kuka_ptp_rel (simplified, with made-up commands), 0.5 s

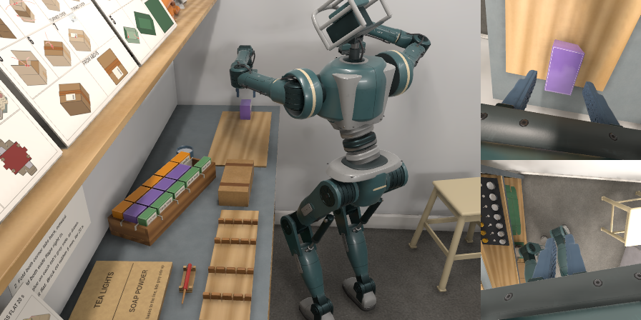R joints 100 64 -75 119 -75 109 73, 369 -274 250, 1 -1 -100, -27 -96 1, 15. L joints 88 17 -85 52 -94 93 2, 610 145 123, 0 0 -100, 54 84 0, 68. Torso joints 333. Base. Camera -1243 1093 943, 78 -38 -49, -45 -89 -3

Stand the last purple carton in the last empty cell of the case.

L: PTP_REL {A1 -0.98, A2 -0.06, A3 -0.29, A4 -0.34, A5 -0.39, A6 -1.02, A7 -0.27}
L: GRIP(61.6)
